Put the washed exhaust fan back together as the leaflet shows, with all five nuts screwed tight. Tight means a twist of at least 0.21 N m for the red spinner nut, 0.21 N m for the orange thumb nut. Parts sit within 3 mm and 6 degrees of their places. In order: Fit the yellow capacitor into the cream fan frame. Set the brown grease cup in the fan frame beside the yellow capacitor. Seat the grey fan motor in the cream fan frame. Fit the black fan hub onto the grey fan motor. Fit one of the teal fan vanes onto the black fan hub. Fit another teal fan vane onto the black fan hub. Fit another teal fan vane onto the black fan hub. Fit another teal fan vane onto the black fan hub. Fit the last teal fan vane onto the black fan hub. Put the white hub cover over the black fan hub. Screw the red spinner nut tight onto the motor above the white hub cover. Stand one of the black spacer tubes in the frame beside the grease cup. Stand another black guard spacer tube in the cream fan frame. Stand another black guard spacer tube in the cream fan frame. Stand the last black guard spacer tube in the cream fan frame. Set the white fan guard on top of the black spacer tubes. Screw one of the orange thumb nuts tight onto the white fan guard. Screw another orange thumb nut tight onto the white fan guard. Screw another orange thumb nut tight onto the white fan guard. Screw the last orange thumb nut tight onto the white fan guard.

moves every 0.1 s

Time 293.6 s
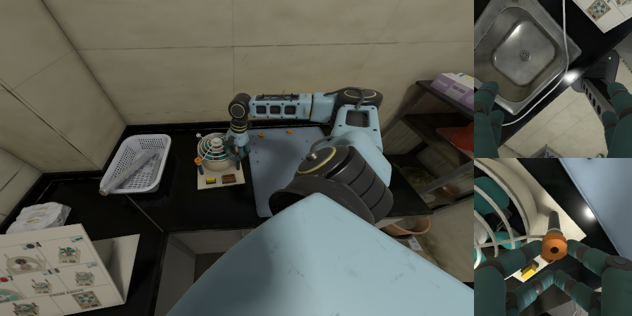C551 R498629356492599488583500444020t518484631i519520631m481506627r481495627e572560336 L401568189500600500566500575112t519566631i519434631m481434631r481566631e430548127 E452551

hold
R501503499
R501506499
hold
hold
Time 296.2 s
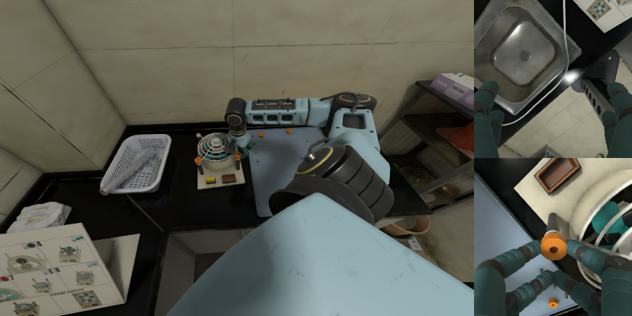C551 R503631364508599511418500558020t518483631i519519631m481506627r481495627e571563337 L401568189500600500566500575112t519566631i519434631m481434631r481566631e430548128 E452551

R507500494501568500500
R506500492501568500500e495505502
R504500491500567500500
R503500491500567500500
R501500490500567500500
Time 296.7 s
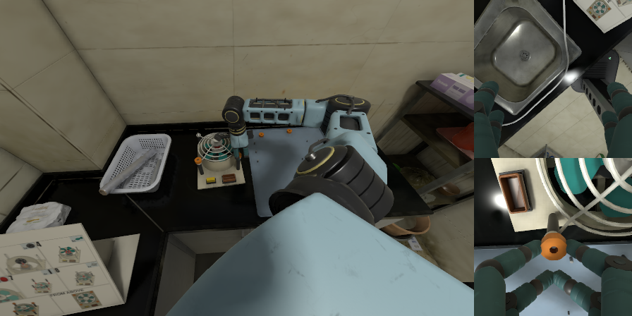C551 R505631360514599499506500600020t518483631i519519631m481506627r481495627e570565337 L401567189500600500566500575112t519566631i519434631m481434631r481566631e430548128 E452551

R499500490500567499500
R497500491499567500500
R495500491499567500500
R493500492500567500500
R492500494500565500500
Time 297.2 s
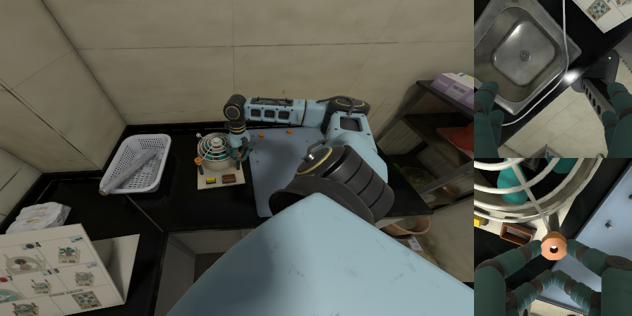C551 R502631356507599487588500547020t518483631i519519631m481506627r481495627e570566337 L401567189500600500566500575112t519566631i519434631m481434631r481566631e430548127 E452551

R493500496500556500500
R495499498499543500500
R497500498499526500500
hold
hold
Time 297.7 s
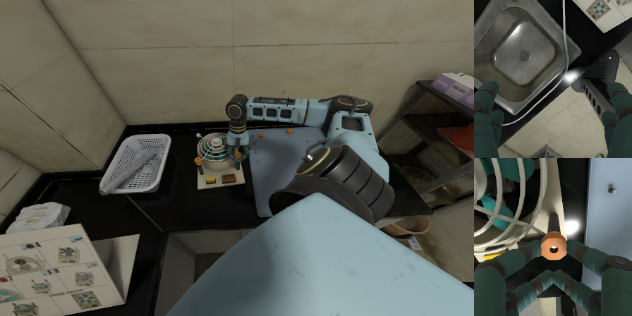C551 R500631356500599485600500499020t518483631i519519631m481506627r481495627e571566336 L401567189500600500566500575112t519566631i519434631m481434631r481566631e430548127 E452551

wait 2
Rt500509497i500486495m500493497r500506497
Rt500499500i500499500m500501500r500501500
Rt500498500i500502500m500502500r500498500
Rt500496500i500504500m500504500r500496500
Rt500491500i500509500m500512502r500486502
Rt500491500i500509500m500515503r500484503
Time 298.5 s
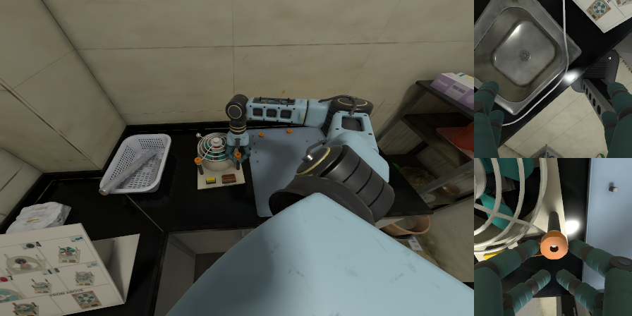C551 R500631356500599485600500499034t519476631i519526631m481514629r481486629e571566336 L401567189500600500566500575112t519566631i519434631m481434631r481566631e430548128 E452551

R501499500t500496500i500503500m500513503r500486503
Ri500499500m500509502r500491502
R502498500501494501500r500495501
R503497500501484500500m500503500r500497500
R505496500500469500500m500502500r500498500
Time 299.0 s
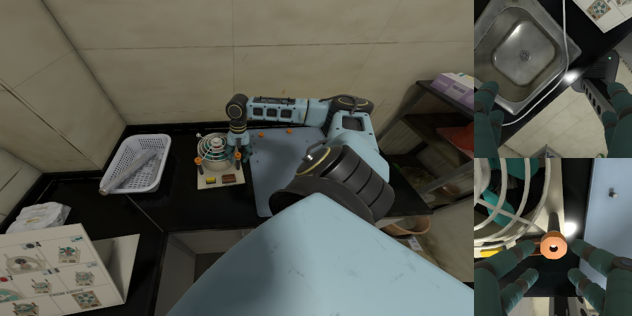C551 R501630356502599485599500511037t519474631i519527631m481525631r481475631e571565336 L401567189500600500566500575112t519566631i519434631m481434631r481566631e430548128 E452551

R507496501500453500500
R508497503500442500500
R508498505500436500500
R507499506500435500500
R506499506500435500500
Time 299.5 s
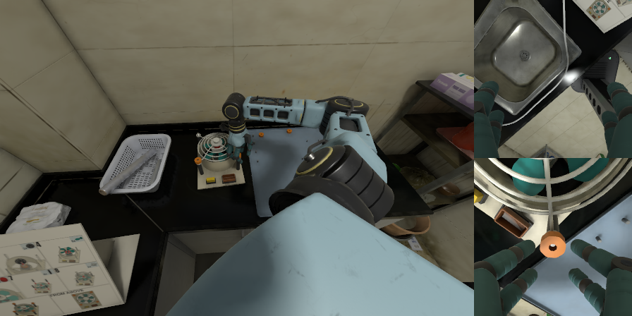C551 R504629358512599492554500584037t519474631i519527631m481526631r481474631e569567337 L401567189500600500566500575112t519566631i519434631m481434631r481566631e430548128 E452551

R504499507500435500500
R502499508500435500500
R501500508500435500500
R499500508500435500500
R498500507501434500500
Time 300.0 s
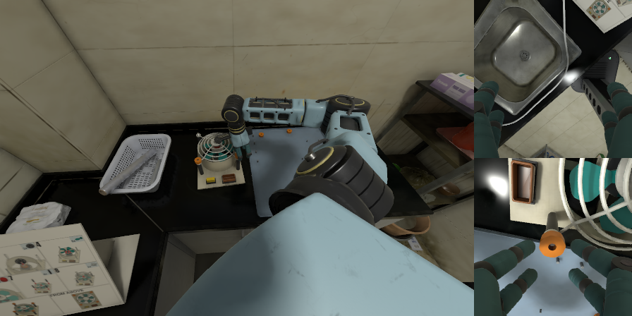C551 R504629362514599506459500591037t519474631i519527631m481526631r481474631e569566337 L401567189500600500566500575112t519566631i519434631m481434631r481566631e430548128 E452551

R496499506500435500500
R495499505500435500500
R493499504500435500500
R493500503500435500500
R492500501500435500500
